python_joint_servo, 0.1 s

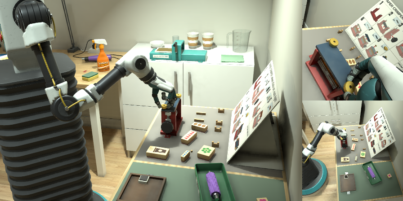R joints 2 19 117 8 -83 21, 439 -326 135, 0 1 -100, 97 -23 0, 19, tips 15 30 123, 23 64 125, 6 63 124, -10 40 58, -21 40 52. Torso joints 424. Base. Camera -116 -1439 728, 37 83 -42, 90 -43 -4
arm.servo_j([0.032, 0.336, 2.045, 0.140, -1.441, 0.364])
arm.gripper.move(0.019)
arm.move_thumb(0.015, 0.030, 0.123)
arm.move_index(0.023, 0.064, 0.125)
arm.move_middle(0.006, 0.063, 0.124)
arm.move_ring(-0.010, 0.040, 0.058)
arm.move_little(-0.021, 0.040, 0.052)
torso.move(0.424)
base.move(0.000, 0.000, 0.000)

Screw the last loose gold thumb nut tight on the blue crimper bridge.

arm.servo_j([0.125, 0.105, 1.937, -0.321, -1.563, 0.666])
arm.gripper.move(0.004)
arm.move_thumb(0.017, 0.047, 0.118)
arm.move_index(0.022, 0.055, 0.123)
arm.move_middle(0.006, 0.056, 0.121)
arm.move_ring(-0.010, 0.041, 0.057)
arm.move_little(-0.021, 0.041, 0.052)
